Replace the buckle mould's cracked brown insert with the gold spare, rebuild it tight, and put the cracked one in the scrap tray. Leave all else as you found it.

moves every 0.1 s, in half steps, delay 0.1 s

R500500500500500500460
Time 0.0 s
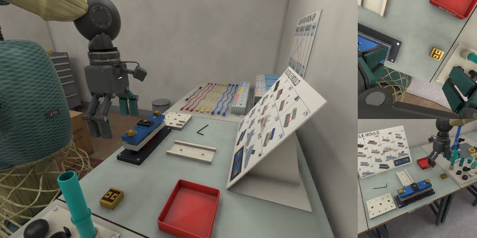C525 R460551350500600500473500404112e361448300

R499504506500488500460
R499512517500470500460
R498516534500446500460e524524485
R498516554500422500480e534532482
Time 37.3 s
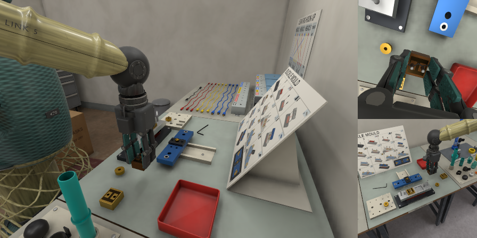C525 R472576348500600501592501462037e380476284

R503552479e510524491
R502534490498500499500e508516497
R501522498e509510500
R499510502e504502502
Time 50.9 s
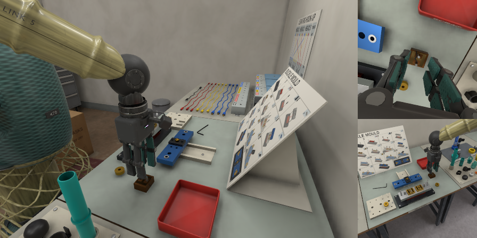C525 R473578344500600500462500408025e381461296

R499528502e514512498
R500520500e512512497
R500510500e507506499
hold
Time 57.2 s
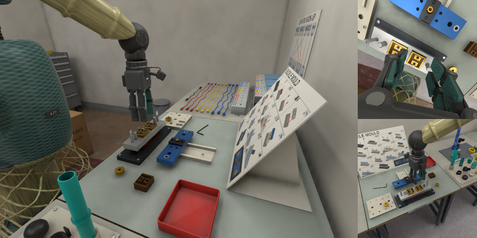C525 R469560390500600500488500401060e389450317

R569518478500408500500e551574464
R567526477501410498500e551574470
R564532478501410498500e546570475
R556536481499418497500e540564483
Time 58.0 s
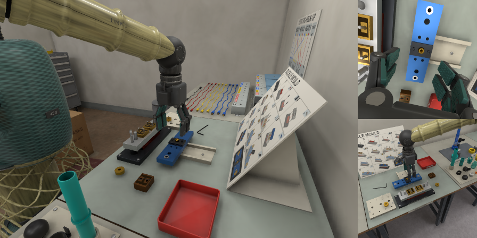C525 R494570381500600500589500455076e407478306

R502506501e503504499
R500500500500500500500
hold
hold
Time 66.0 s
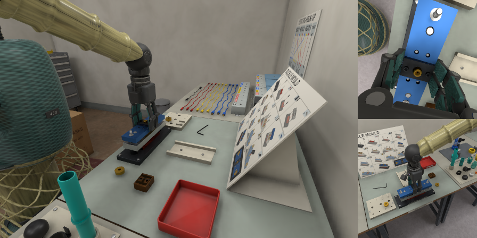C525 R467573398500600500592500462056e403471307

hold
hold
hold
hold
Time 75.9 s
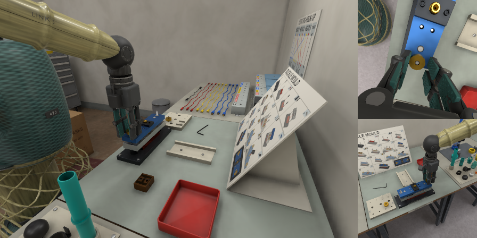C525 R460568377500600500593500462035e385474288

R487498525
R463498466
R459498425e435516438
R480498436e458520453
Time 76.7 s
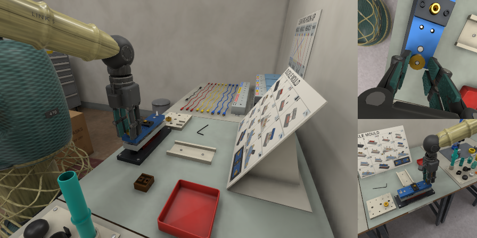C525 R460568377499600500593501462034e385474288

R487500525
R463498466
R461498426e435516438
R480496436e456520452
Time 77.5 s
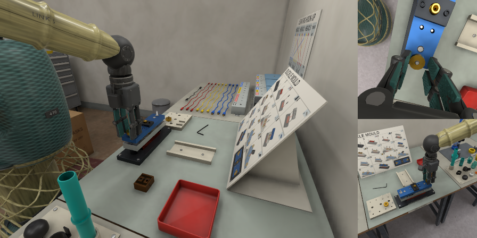C525 R460568377499600500593501463035e385474289

R489498526
R463498466
R459498425e434518436
R482498437
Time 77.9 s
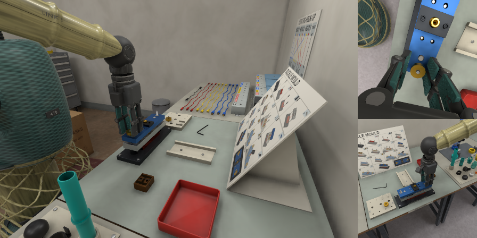C525 R458568377501600500593499462035e387471292

R510498472
R527500514
R527502538
R515500531
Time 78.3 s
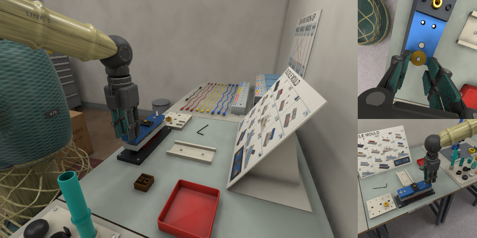C525 R458568374499600500593501462035e383474287

R500500515
R494500504
hold
hold
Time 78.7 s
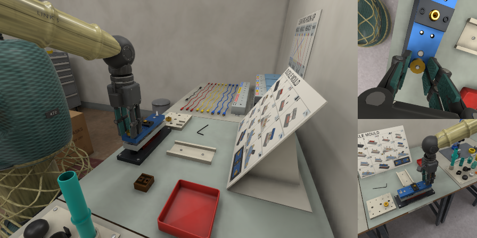C525 R459568377500600500592500462033e386472291

hold
R491500505e500504496
R483500503
R482498486
R479498469
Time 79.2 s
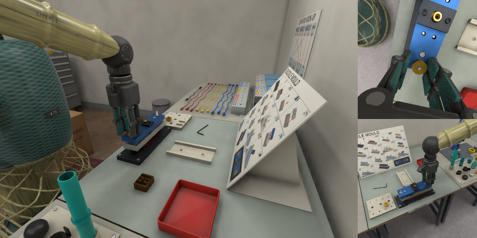C525 R458568378501600500592499462034e385472290

R494498469
R516498488
R535500531e538502528
R536500566e557494549
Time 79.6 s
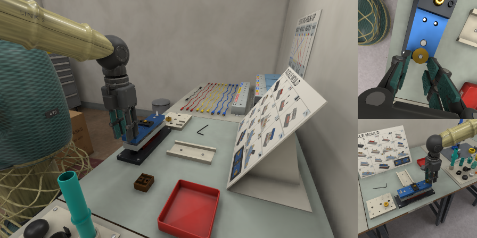C525 R457568372501600500592500462034e382473287

R516500557e538488539
R488500527e506490511
R472498490
R477498468
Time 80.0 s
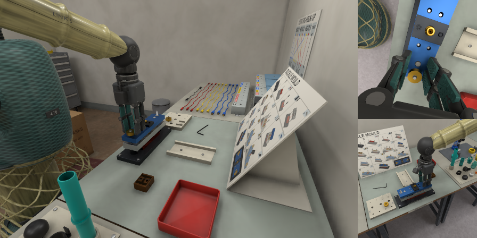C525 R460568383500600500592500462035e390471294

R487500475
R500500489
R506500496
hold
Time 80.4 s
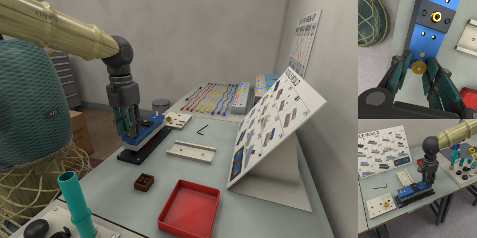C525 R458568378501600500593499462033e386472290

hold
hold
R501480503
R502460505500496500517e493492501
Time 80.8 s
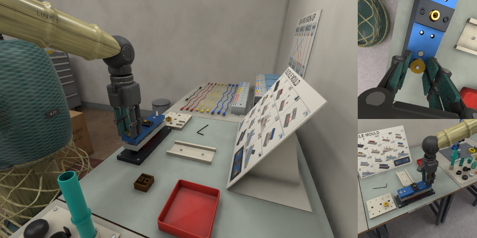C525 R459568377500600500592500462033e386472290

R511452529500480500500e511492516
R524456559500462500500e537492536
R539466590500448500500e563498556
R545478610500442500500e579504573
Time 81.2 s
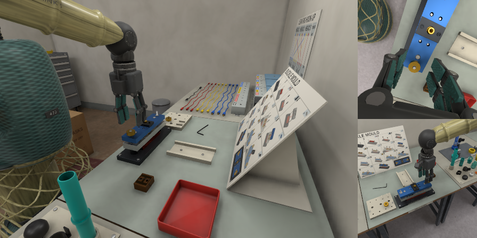C525 R461559384500600500597500476050e388470294

R548492618500440500500e587512580
R548502618500440500500e587518585
R549510616501442498500e583526583
R547520615503442499500e580532586
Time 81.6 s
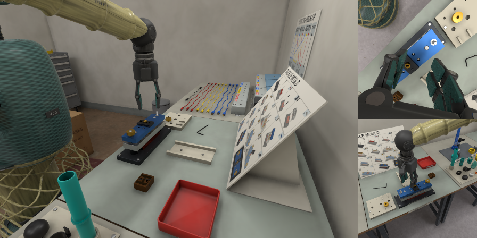C525 R472556408499600499598501521050e407472312

R546536613503444499500e578542585
R543550605501446498500e574552581
R532560580502454496500
R521566555503466497500
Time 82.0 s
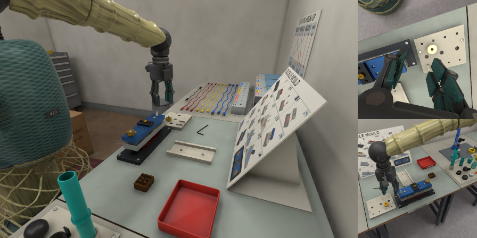C525 R482563432499600499580501560050e425481331

R512552527503480499500
R505536509501490498500
R502518501
hold
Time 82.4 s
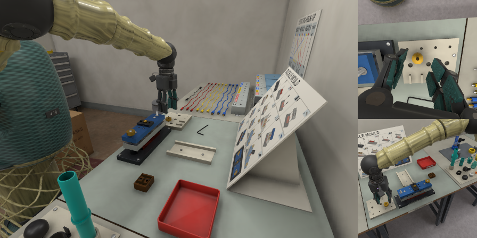C525 R486574440500600500568500574050e431488338

hold
R498516499500500500494e506514496
R500534500
R501542498
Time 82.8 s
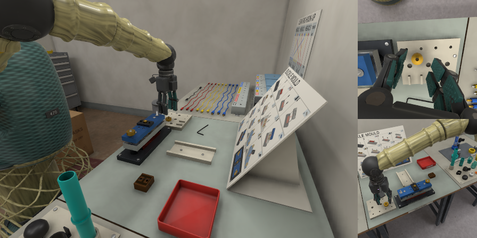C525 R486576440500600500567500574047e432489337

R500536500
R500528500
R500522500
hold
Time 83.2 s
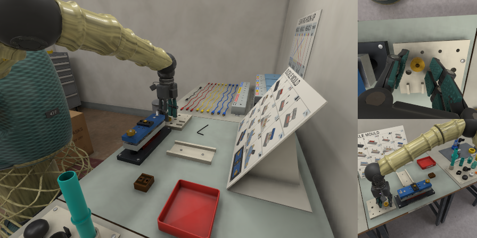C525 R486584440500600500567500574044e434493338

hold
R500500500500500500460
R500500500500500500460
R500500500500500500460
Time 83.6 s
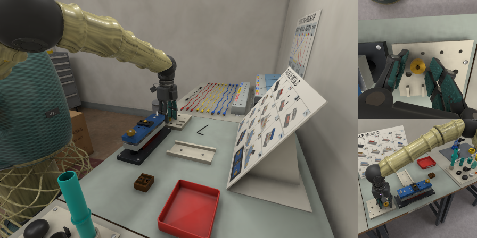C525 R486586440500600500567500574044e434493338

R500498500500500500472
hold
hold
R499500502
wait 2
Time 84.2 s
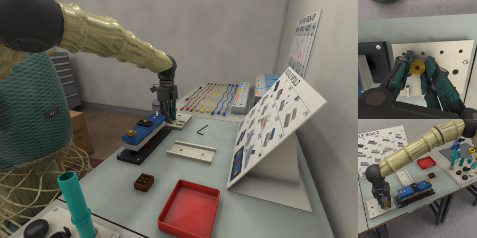C525 R486586440500600500567500574025e434493338

R500490500e499502497
R499474497e494496493
R495440491e484476486
R491408481e471456476
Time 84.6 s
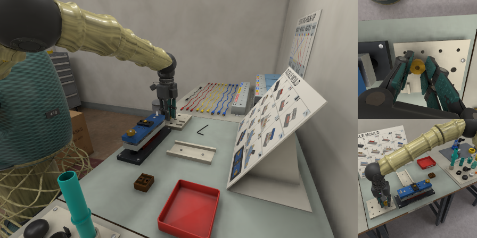C525 R486582440500600500567500574025e433493337

R477400457e459450455
R466418434e450458436
R461446426e450472430
R463470431e457486435
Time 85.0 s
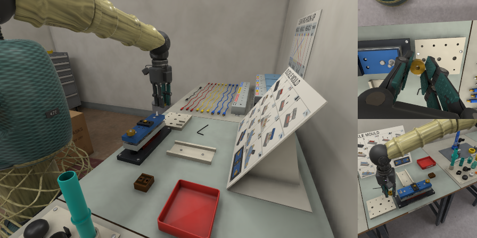C525 R480562429501600500567499574025e424483328

R474490451
R485502469
R491506485
hold
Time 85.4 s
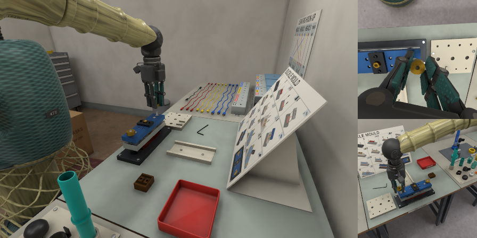C525 R475561419500600500567500574025e417481317

hold
hold
R498508499487500485500
R496516498476502474500e494456539
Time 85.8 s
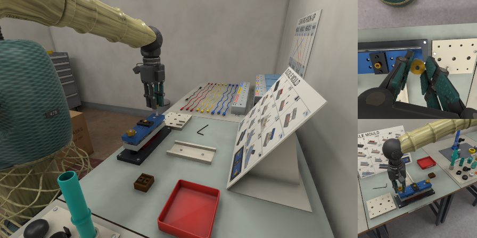C525 R475561419501600499567500574025e417481316

R497514503483500479500
R499512502
R504506495
R507502494501502503500
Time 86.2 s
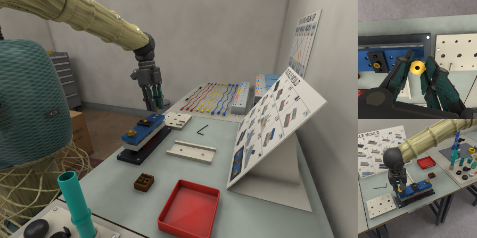C525 R474564419513599489567500574025e416475322

R506502496507502510500
R504502495513500515500
R502502495515500515500
R502500496511500514500
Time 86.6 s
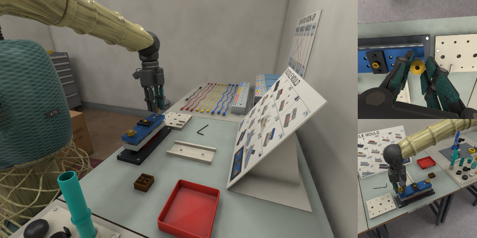C525 R475564418505600496568500574025e417479319

R501500498506500507500
R500500500503500503500
hold
hold
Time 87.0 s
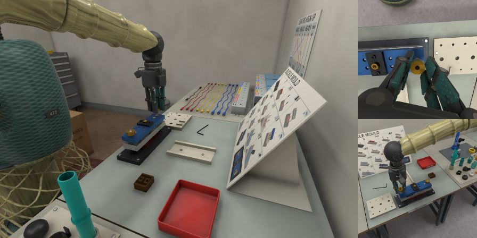C525 R476565418500600501568500573025e417483316

R498510499
R498518499498500499510e506510501
R500514500498500499507
hold
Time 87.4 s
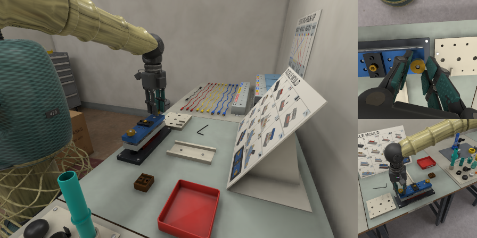C525 R476567418500600500568500573036e418484315

hold
R498500499
R494504493
R493506486
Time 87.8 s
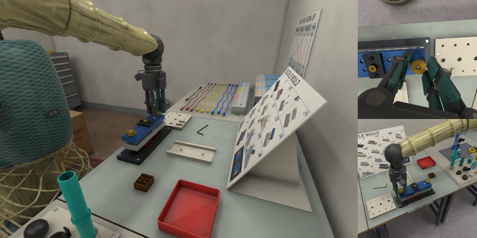C525 R475567417500600500568500573032e418484315

R509506475
R526506466
R531504479
R518502508e516508518
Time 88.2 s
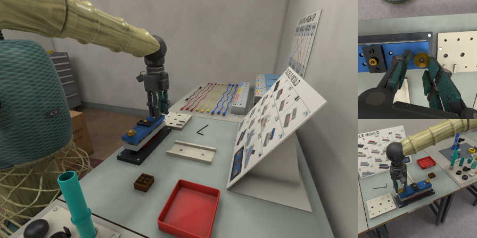C525 R479568414501600501568499573034e417485313

R478500545e516496529
R443500564e510482533
R444498538
R469498495
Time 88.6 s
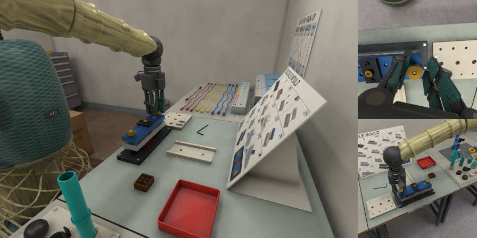C525 R473568421500600499568500574033e419484318

R518500453
R557500436e493524466
R553500460
R529500500
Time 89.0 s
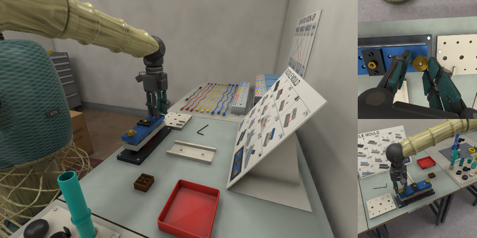C525 R479568414500600501567499574033e418485314

R481498542
R442498562e507480529
R444498538
R471498496
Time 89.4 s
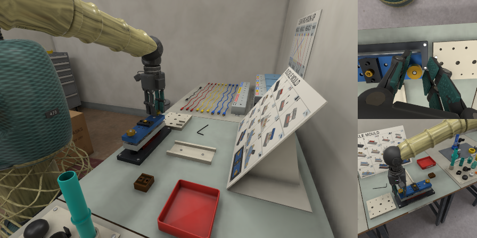C525 R473568421500600499568500574033e419484318

R518500453
R555500435e490520467
R554500458e505520489
R528498501
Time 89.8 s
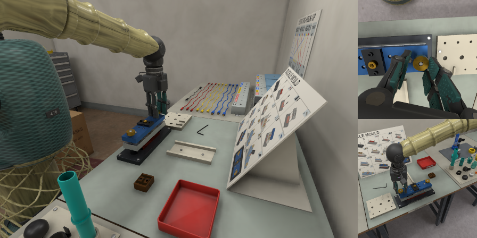C525 R479568414500600501567499574034e418485314

R481498542
R442498562e507480529
R444496538
R471498496
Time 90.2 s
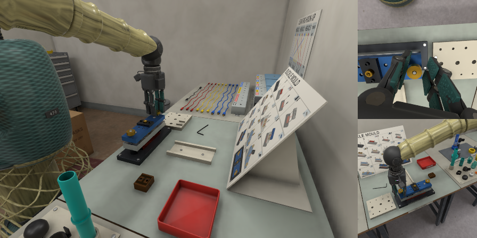C525 R473568421500600500568500574033e419484317

R518500453
R555502435e492524468
R553502460
R528500501
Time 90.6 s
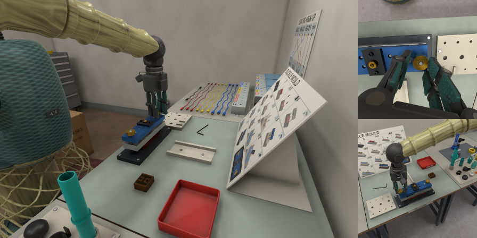C525 R479568414500600501568499574033e418485314

R481498542
R442498562e507480529
R444496538
R471496496
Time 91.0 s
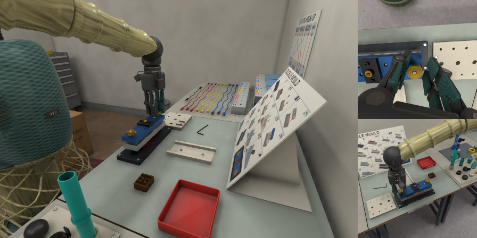C525 R473568421500600500568500574033e419484318

R518500453
R555502435e493524466
R553500460
R528500501
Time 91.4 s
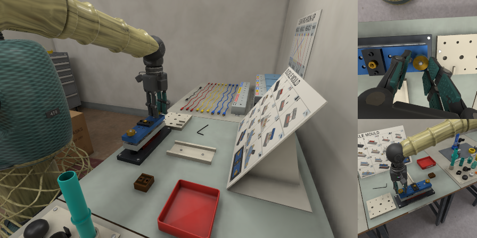C525 R479568414500600501567499574033e418485314

R481500542
R443500560e507482529
R446498537
R471498496
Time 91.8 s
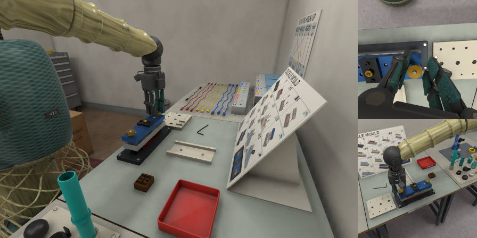C525 R473568421500600499568500574033e419484318

R518500455
R554500437e493524466
R554502458
R532502497
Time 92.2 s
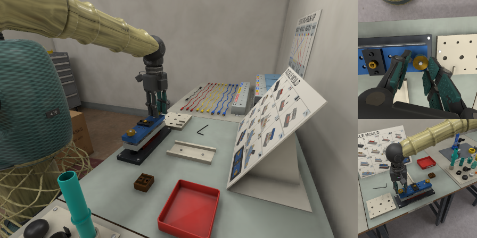C525 R479568414500600501568499574033e418485314

R499500526
R473498536
R474498524
R484498506503500499467
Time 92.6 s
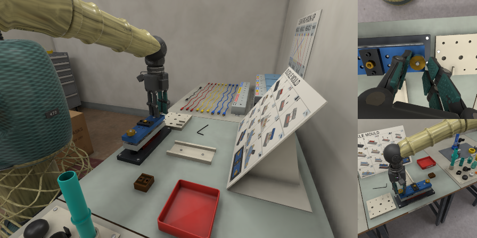C525 R477568418500600499568501574033e419484317

R492500494502500501500
hold
R498500499
hold
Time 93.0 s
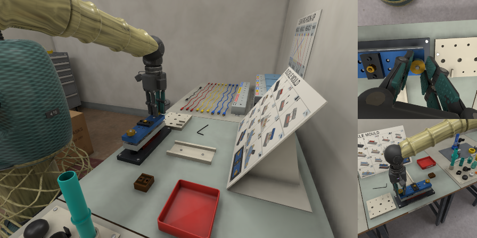C525 R476568418500600500567500574025e418484316

hold
R498500499500544500500e496488505
R498500499500588500500
R498500499499602502500e487460520
R498500499499602502500
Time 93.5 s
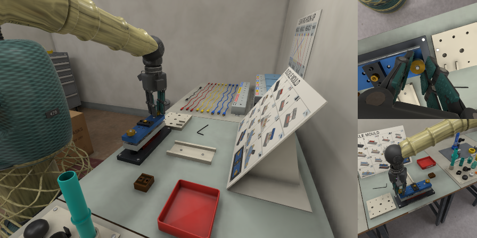C525 R476568418500600501587499548025e417480317

R498500499497602501500e484452530
R498500499497602503500
R498500499499602502500e482452536
R498500499499604502500
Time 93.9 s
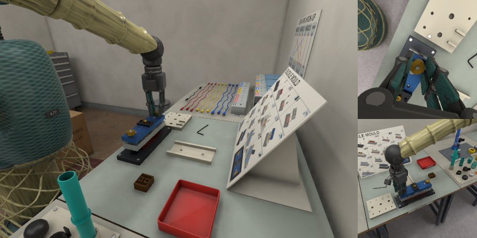C525 R476568418500600500596500474025e414470323

R498500499499602502500e479450541
R498500499499602502500
R498500499499602502500e477450551
R498500499498602504500
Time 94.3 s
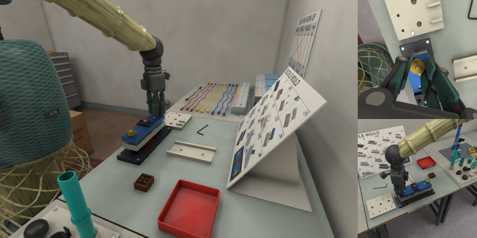C525 R476568418501600501550500413025e409459332

R500500500498604504500e477450562
R498500499497604501500e476452564
R498500499497602501500
R498500499497602501500
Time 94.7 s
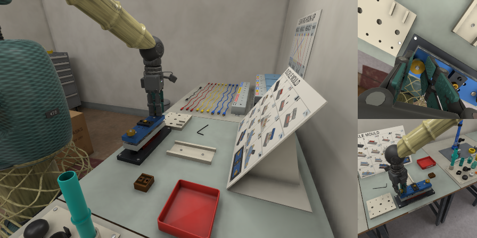C525 R476568418500600501474501403025e404449344

R500500500497602501500e472458582
R500500500497602503500
R500500500498602504500e473468584
R498500499497602501500
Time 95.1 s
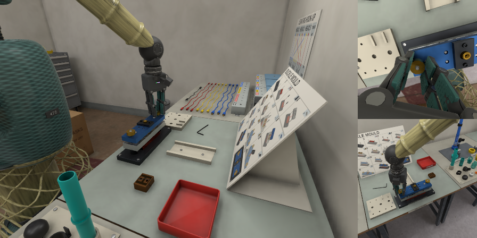C525 R476568418500600501414501450025e398440361

R498500499497602501500e473474591
R498500499497598501500
R500500500497574501500
R500500500500472500500e508506473
